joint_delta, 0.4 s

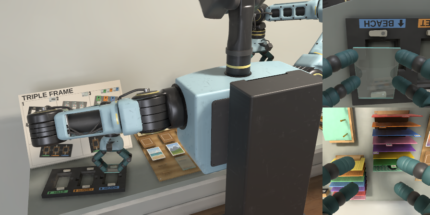R joints -12 128 25 114 -53 83 124, 399 -292 308, 0 0 -100, 0 100 0, 45, tips 19 -31 115, 19 30 114, -19 30 114, -19 -30 114. L joints 71 74 -92 119 80 -90 -59, 334 323 44, -24 13 -96, 29 96 6, 39, tips 19 28 113, 19 -27 113, -19 -27 113, -19 28 113. Torso joints 697. Base. Camera -619 423 726, 86 -27 -42, -32 -95 -5

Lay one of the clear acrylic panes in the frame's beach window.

R500500500500500500500501t500500500i500500500m500500500r500500500 L494508498481493502468485t500499500i500504499m500504499r500496499 B500500500
